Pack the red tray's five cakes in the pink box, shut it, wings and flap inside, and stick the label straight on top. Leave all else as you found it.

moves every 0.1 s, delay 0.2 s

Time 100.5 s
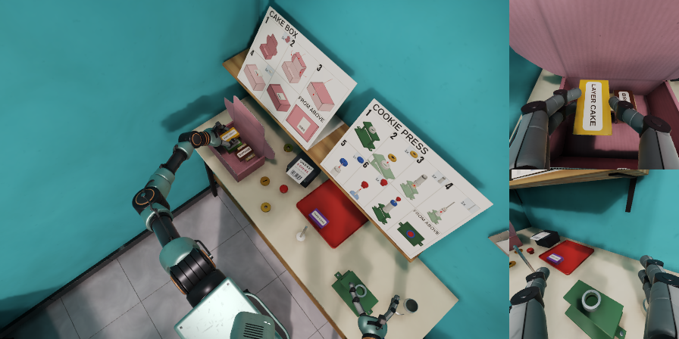C565 R610801273529534589595500470126t500425646i512574647m488574647e552802156 L481825440559564549562503421040t500530645i512474646m488470647e423766338

L505527501
L503521500t500492498i500504499m500508498
L500515500t500497500i500501500m500503500
L500513499t500501500i500499500m500499500
L500507498t500502500i500498500m500498500
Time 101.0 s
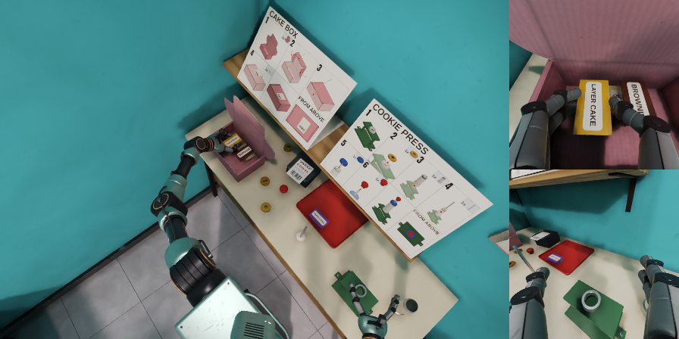C565 R610801273529535589595500470126t500425646i512574647m488574647e552802156 L483840442559564549562502421041t500530645i512474646m488470647e435777338

Lt500503500i500496500m500497500
Lt500504500i500495500m500496500
Lt500505500i500493500
Li500494500
hold
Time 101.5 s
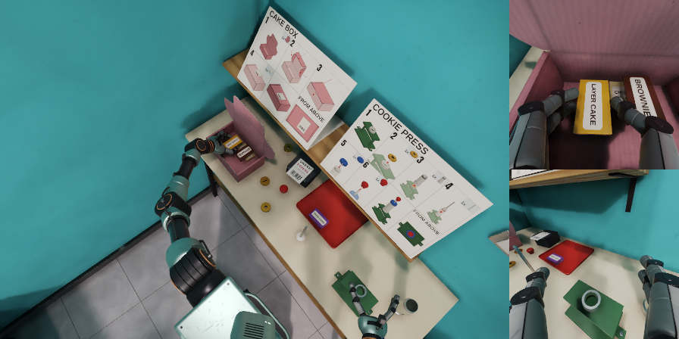C565 R610801273529534589595500470126t500425646i512574647m488574647e552802156 L483843442559564549562503421049t500534645i512470646m488465647e438778339

L500494499
L500484499
L499472497501501500500
L497460491501502501500
L502459481500505501500t500504500i500495500m500496499
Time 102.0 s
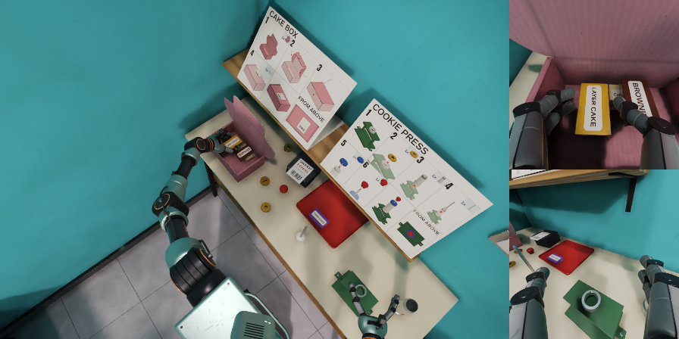C565 R610801273529535589595500470126t500425646i512574647m488574647e552802156 L483838442559564549562503421055t500537645i512465646m488464647e436777338

L516471469500512500500
L527485461500517500500m500497500
L532495458500518501500t500502500
L533499459500519501500
L533499460500519501500
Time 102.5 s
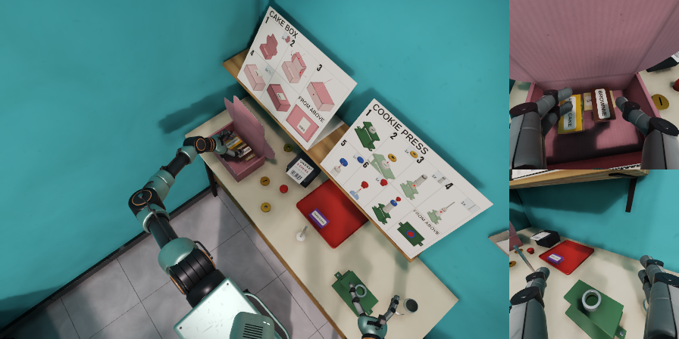C565 R610801273529534589595500470126t500425646i512574647m488574647e552802156 L491824428566565537546504411063t500540645i512461646m488460647e421765337

L534500459500519501500
L534500460500519501500
L534501461500519501500
L534501463500518501500
L535502463500518501500
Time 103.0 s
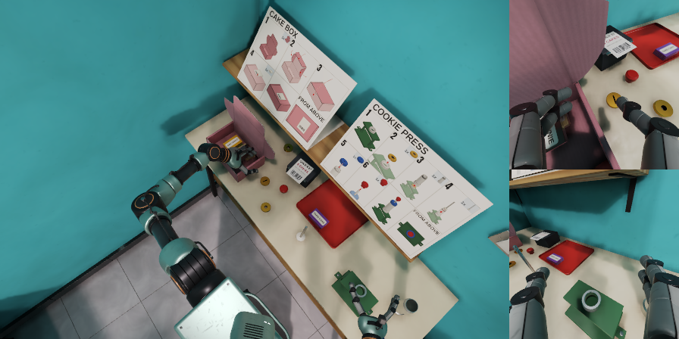C565 R610801273529534589595500470126t500425646i512574647m488574647e552802156 L510825406574567513513505401064t500541645i512460646m488460647e422769335

L537502462500519501500
L538503463500519501500
L538503465500518501500
L539504465500518501500
L539505467500518502500
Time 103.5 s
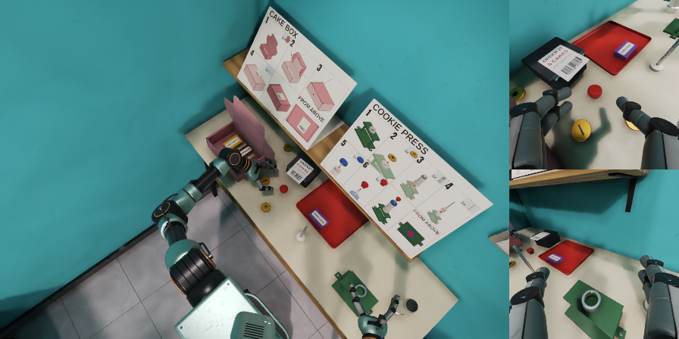C565 R610801273529534589595500470126t500425646i512574647m488574647e552802156 L530827387572568488478506403064t500541645i512460646m488460647e435783332

L540506468500519502500
L541506470500518502500
L543507471500518501500
L545508472500518501500
L543508474500518502500
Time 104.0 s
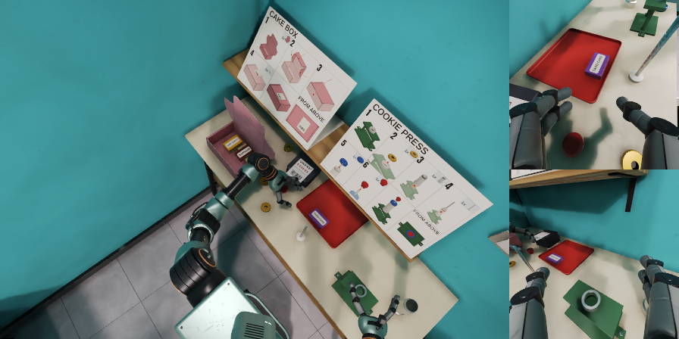C565 R610801273529535589595500470126t500425646i512574647m488574647e552802156 L552831370562570465447504415064t500541645i512460646m488460647e462795329

L539507476500516502500
L531506481500513501500
L522504486500509500500
L514502491501506500500
hold
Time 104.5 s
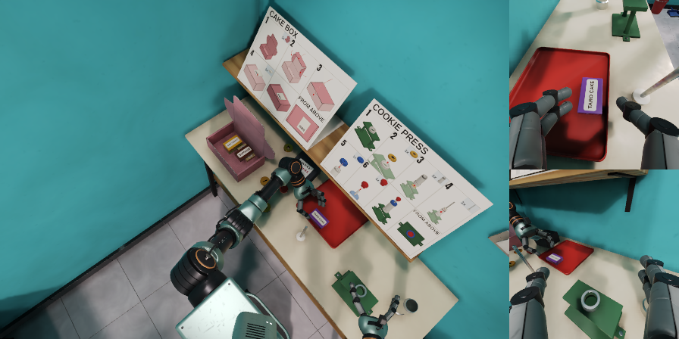C565 R610801273529534589595500470126t500425646i512574647m488574647e552802156 L573836358548570447424502434064t500541645i512460646m488460647e492791327

L500499499
L499499500
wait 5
L498500500
hold
hold
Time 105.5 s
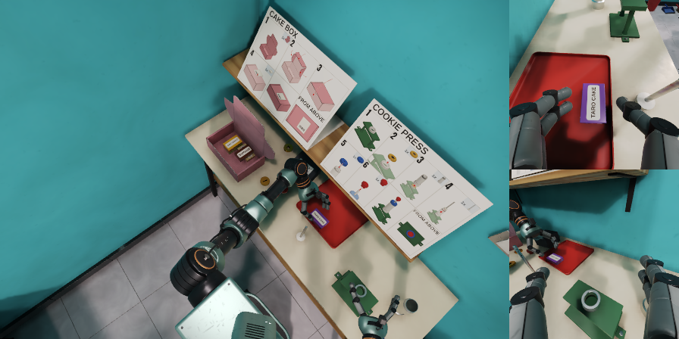C565 R610801273529534589595500470126t500425646i512574647m488574647e552802156 L576836356546571446422503437064t500541645i512460646m488460647e497789327

L499499500
hold
L500501498
L504508495500499500500
L506515492500498500500
L505517494500498500500
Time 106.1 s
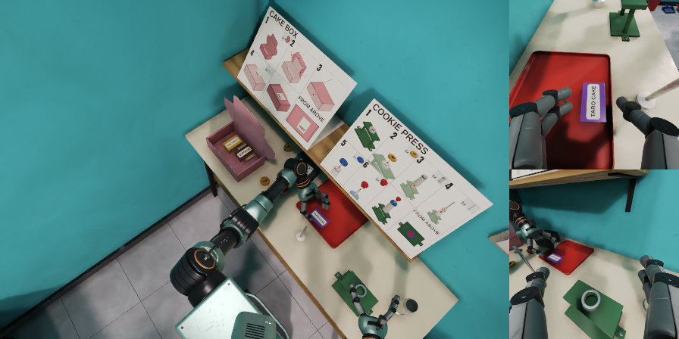C565 R610801273529534589595500470126t500425646i512574647m488574647e552802156 L576837356546571447422503437064t500541645i512460646m488460647e497789327

L502518496t500495500i500505501m500505500
L500516498
L499512499t500499500i500501500m500501500
L499505499t500496499i500503499m500504499
Lt500498500i500502500m500502500
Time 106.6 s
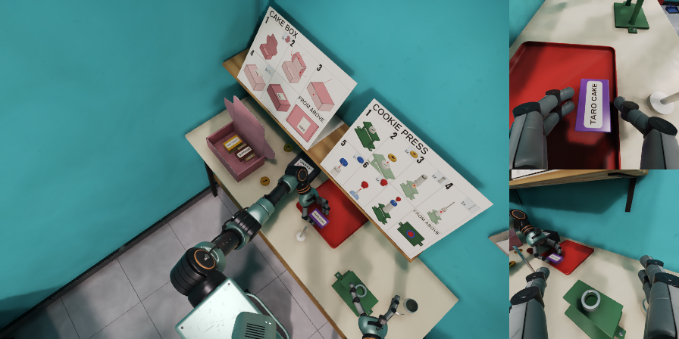C565 R610801273529534589595500470126t500425646i512574647m488574647e552802156 L578847354547571447424502435056t500537645i512464647m488464647e499789326

Lt500494500i500505500m500505500
Lt500491499i500507499m500507499
Lt500489498i500508499m500508499
Lm500506499
Lt500490498i500507499m500510498
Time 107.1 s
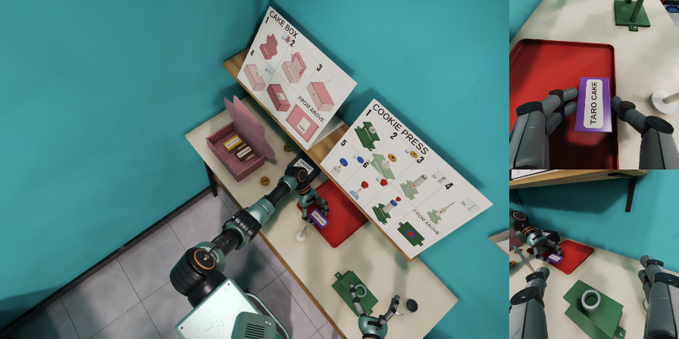C565 R610801273529534589595500470126t500425646i512574647m488574647e552802156 L578847354547571447424503435045t500531645i512470646m488469646e499789326

Li500506499
Lm500511498
Lt500490498i500506499
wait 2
L499491500
L498480500
L490473506500496500500
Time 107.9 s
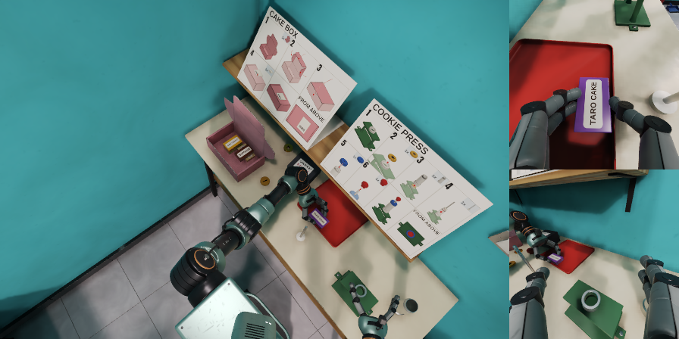C565 R610801273529534589595500470126t500425646i512574647m488574647e552802156 L578847354547571447424503435041t500530645i512474646m488470646e499789326

L479472513500491500500
L468479519499488500500
L460486524499485499500
L457490528500483499500
L457490528500483500500
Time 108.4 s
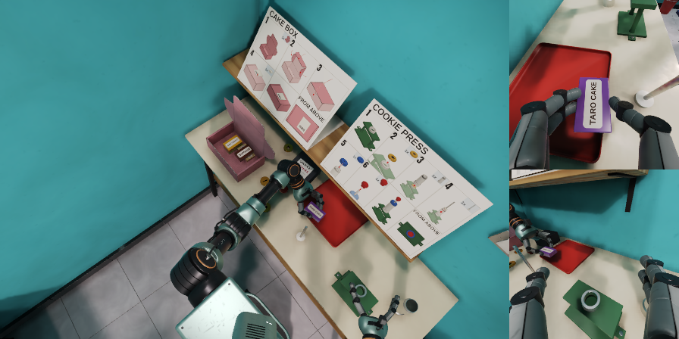C565 R610801273528534590595500470126t500425646i512574647m488574647e552802155 L570836359552571453432502427040t500529645i512474646m488470646e488794326

L459490528499484500500
L459491528499483500500
L458491529500483500500
L458491529500483500500
L460492530500483499500
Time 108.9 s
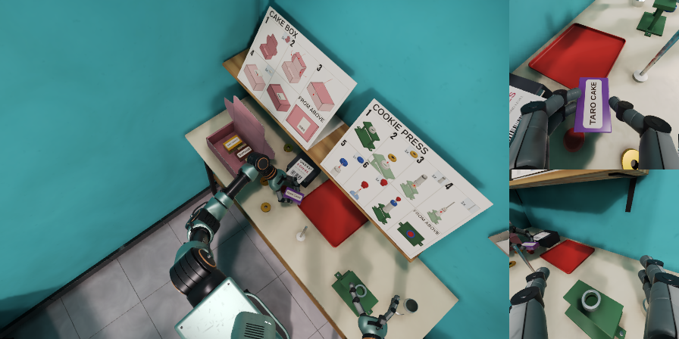C565 R610801273528534589595500470126t500425646i512574647m488574647e552802156 L547831375565571472458502409040t500529645i512474646m488470646e459794330

L460492531500482499500
L461492531500482500500
L462492531501483500500
L463493532501483500500
L464493533500483500500
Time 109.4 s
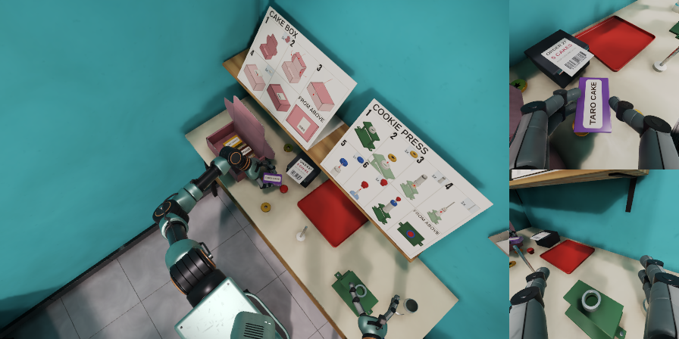C565 R610801273528534589595500470126t500425646i512574647m488574647e552802156 L525827392570571494490502401040t500529645i512474646m488470646e434782333

L463494534500482500500
L465494534500482500500
L465494536500482500500
L466495537501482500500
L468496537501483500500
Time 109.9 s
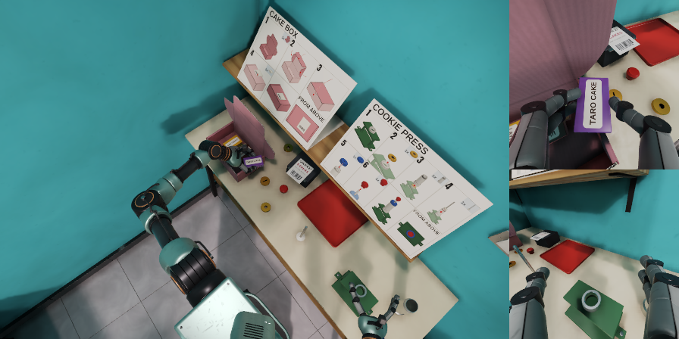C565 R610801273528534589595500470126t500425646i512574647m488574647e552802156 L505824411568571517522502403040t500529645i512474646m488470646e421766336

L469496537500483500500
L473496534500484500500
L476497530501486500500
L483497522501489500500
L488497516500492500500
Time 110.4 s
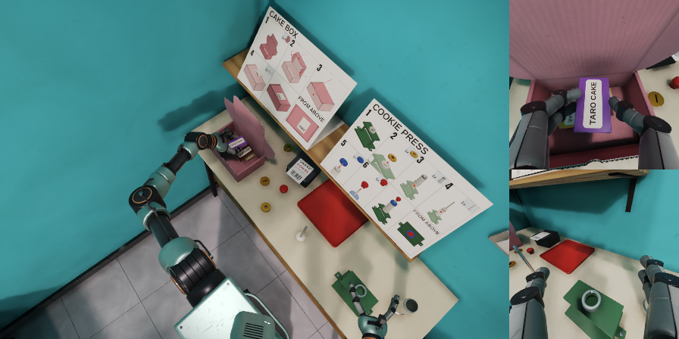C565 R610801273529535589595500470126t500425646i512574647m488574647e552802156 L487823431560571538552502414040t500529645i512474646m488470646e421763338

L493498508
hold
L500498499501499501500
hold
hold
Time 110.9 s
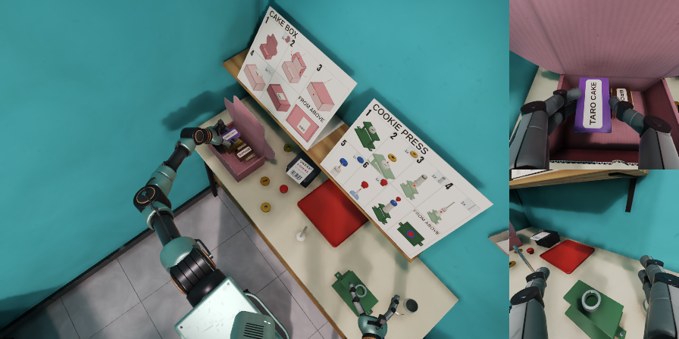C565 R610801273529534589595500470126t500425646i512574647m488574647e552802156 L481822439555571544561502421040t500529645i512474646m488470646e424765339

hold
hold
L500498498
L501498497
hold
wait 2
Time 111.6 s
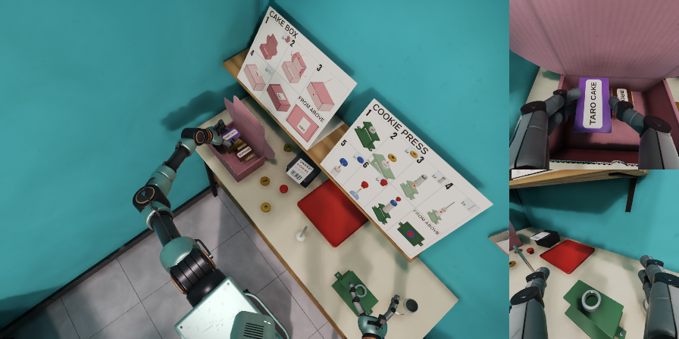C565 R610801273529535589595500470126t500425646i512574647m488574647e552802156 L482822439554571545562503422040t500529645i512474646m488470646e424764339

L502506500
L504514502
L506520503500499499500
L507522503500498500500
L505520501
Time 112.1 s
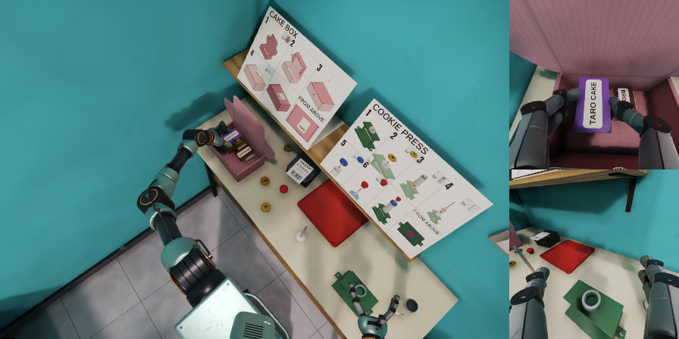C565 R610801273529535589595500470126t500425646i512574647m488574647e552802156 L483826440554571545562502422040t500529645i512474646m488470646e426768339

L503515500t500493499i500505499m500508499
L501512499t500498500i500502500m500503500
L500510498t500501500i500499500m500499500
L500505499t500502500i500497500m500498500
Lt500503500i500496500m500497500
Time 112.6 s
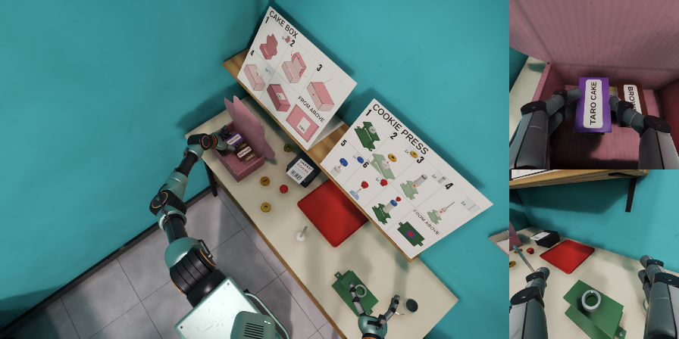C565 R610801273529534589595500470126t500425646i512574647m488574647e552802156 L485837441554571546563502422042t500530645i512474646m488469647e435775339

Lt500504500i500495500m500496500
Lt500504500i500493500
Lt500503500m500498500
Lt500502500
R503499498499499499500t500507500i500494500m500494500 L499494499i500498501
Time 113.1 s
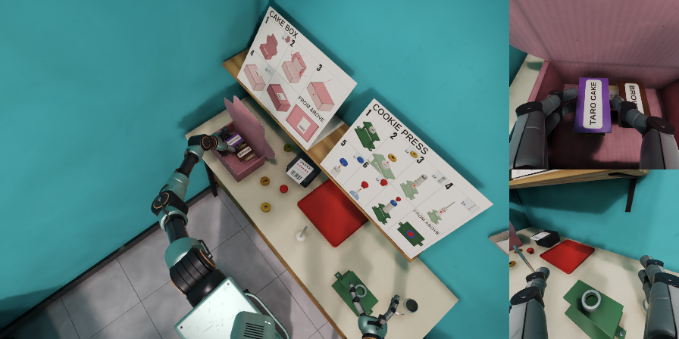C565 R610801273529534589595500470126t500425646i512574647m488574647e552802156 L485838441554571546563503423052t500535645i512467646m488465647e436776339

R512500498497498498500t500512500i500488500m500488500 L499483498t500501500
R522500497494496497500t500511500i500489500m500489500 L500472494t500493500i500506500m500507500
R531499496491493495500t500509499i500490499m500490499 L503464485502502501500t500488500i500512500m500512500
R537497494489492494500t500507500i500489500m500489500 L511465474503506503500t500488500i500512500m500512500
R538495492488492493500t500506500i500489500m500489500 L524476464504509504500t500499500i500501500m500502500
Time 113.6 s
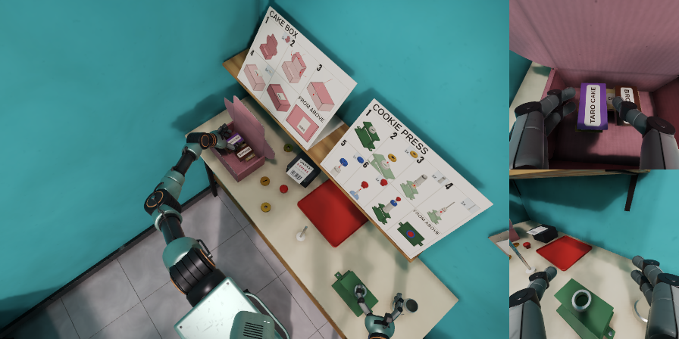C565 R616801273526539588597494475107t500437646i512562647m488562647e561800154 L485830440553571546563503423048t500533645i512467647m488468647e431773339

R535493492487492493500t500506500i500488500m500488500 L534485459504510504500t500495499i500504499m500504499
R531493494489493494500t500506500i500489500m500489500 L536488458505511505500t500499500i500501500m500501500
R526495495491495495500t500507500i500489500m500489500 L535488458505512505500t500495499i500504499m500504499
R518497496493496496500t500508500i500488500m500488500 L534488457505512505500t500493499i500506499m500506499
R511497497496497497500t500509500i500488500m500488500 L533486456505511505500t500500501i500501500m500501500
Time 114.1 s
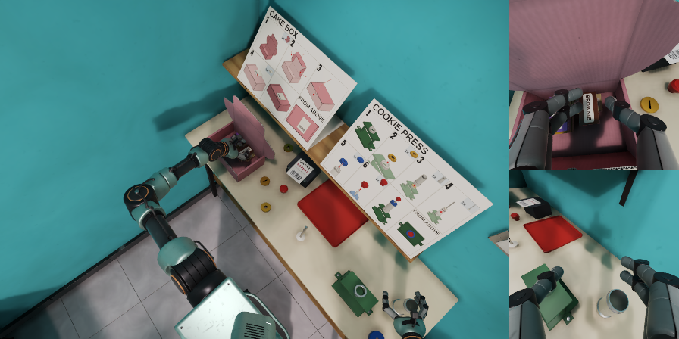C565 R635799270519555582597479491080t500447646i512545647m488545647e586790154 L500819421554572543549515414031t500524645i512476646m488476646e418758337

R504498498498499499500t500509500i500488500m500488500 L531486456505511505500t500500501i500501500m500501500
R501499498t500509500i500488500m500488500 L530485456505511505500t500502501i500500501m500499501
Rt500510500i500489500m500489500 L529485456505511505500
Rt500512500i500494500m500494500 L529485455505511505500
Rt500512500i500496500m500496500 L528484455505511505500
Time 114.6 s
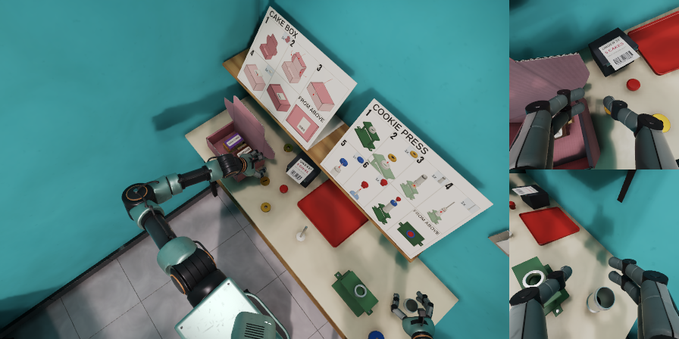C565 R639799269518559579597475496049t500460646i512527647m488527647e591789158 L518812398556574539528528408026t500522645i512479646m488479646e416756337

Rt500512500 L527484455505511505500
Rt500506498i500494498m500494498 L527483454505511505500
Rt500503500i500499500m500499500 L526484454505511504500
Rt500502500 L524484457505510504500
L523484458505510505500
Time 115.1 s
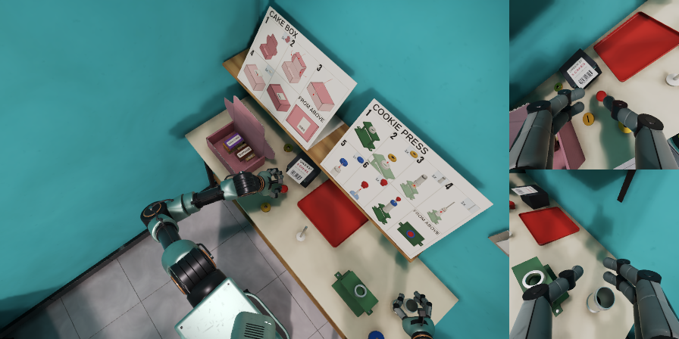C565 R639799269518559579597475496026t500476645i512519646m488519646e591789158 L534804374556575535506538408026t500522645i512479647m488478647e427779330

L521486461504509505500
Rt500501500 L519488464504508504500
L513490473503506503500
L508493482502504502500
L503497491
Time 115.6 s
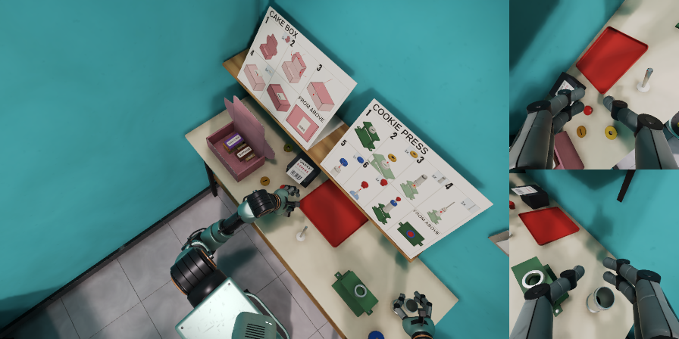C565 R640799269518559579597475496026t500478645i512520647m488520647e590789158 L546797353556577532487546412026t500522645i512479647m488478647e459805310

hold
hold
hold
L499499500
hold
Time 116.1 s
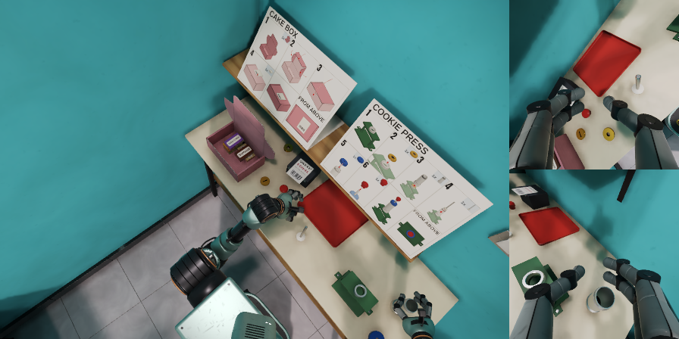C565 R639799269518559579597475496025t500478645i512520647m488520647e591789158 L548796350555577531485546413026t500522645i512479647m488478647e469808302

L499499501
L498500501
hold
hold
hold
B500501500
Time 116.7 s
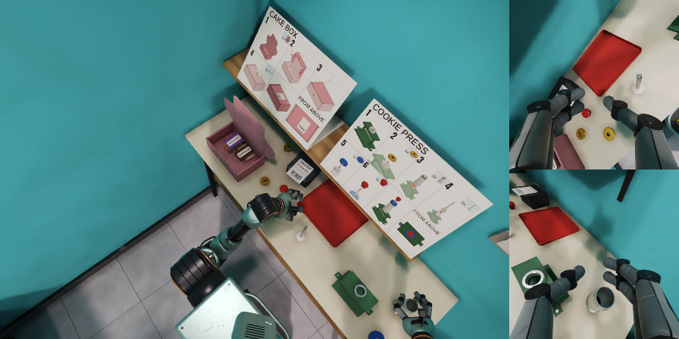C565 R639799269518559579597475496025t500478645i512520647m488520647e591789158 L548796350555577531485546413026t500522645i512479647m488478647e468808303

B500506503
B500515508
B501525514
B501535519
B501543523
B500551527
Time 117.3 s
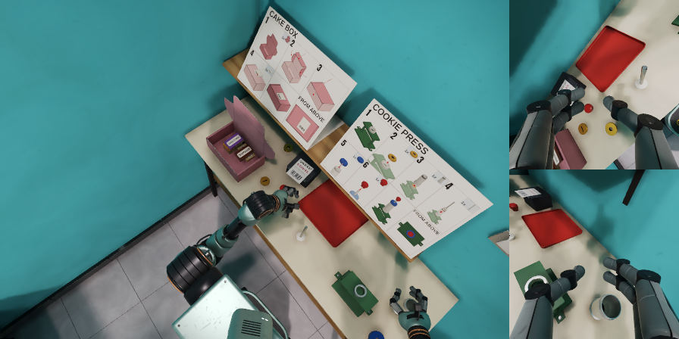C565 R635799276516558579597476498025t500478645i512521647m488521647e588789164 L542796355554577533487547413026t500522645i512479647m488478647e462808307

B500556531
B500563534
B500565535
B500568537
B500570538
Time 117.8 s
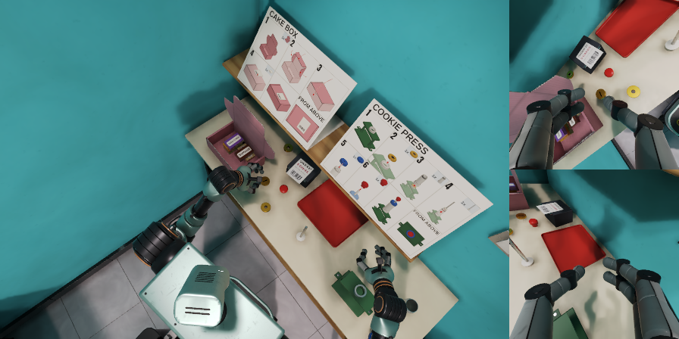C565 R609799311508559581597476508025t500478645i512521647m488521647e575789195 L508796380551577538496546412026t500522645i512479647m488478647e434808323

B500568537
B500565535
B500561533
B500556531
B500550528
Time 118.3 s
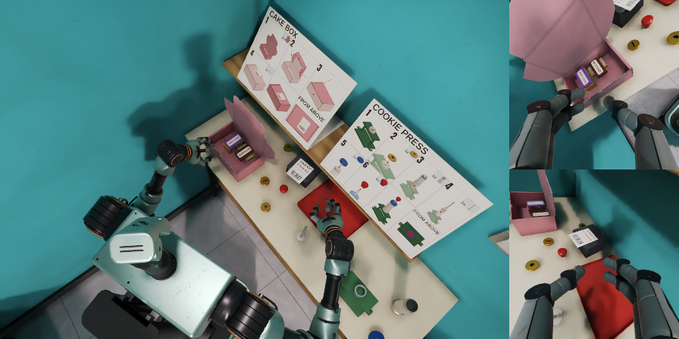C565 R569799354497559581594475522025t500478645i512521647m488521647e552789232 L460796408545577545508546412026t500522645i512479647m488478647e396808340

B501543524
B501535519
B500525514
B500515508
hold
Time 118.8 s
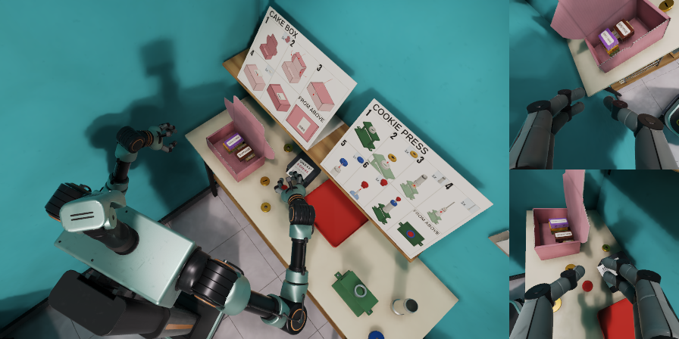C565 R539799379489559580592475531025t500478645i512521647m488521647e533789257 L424796422541577549517546413026t500522645i512479647m488478647e367808349

hold
hold
R500499499
hold
hold
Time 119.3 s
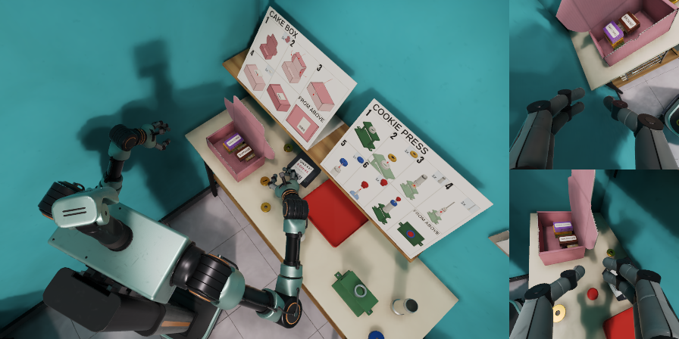C565 R535799382488559580592476532025t500478645i512521647m488521647e531789260 L420796423540577550518546413026t500522645i512479647m488478647e363808350

hold
hold
R500499500 L501499500
R498497505498498498500 L505497506501503501500
R496494512496496495500 L511496514501507503500
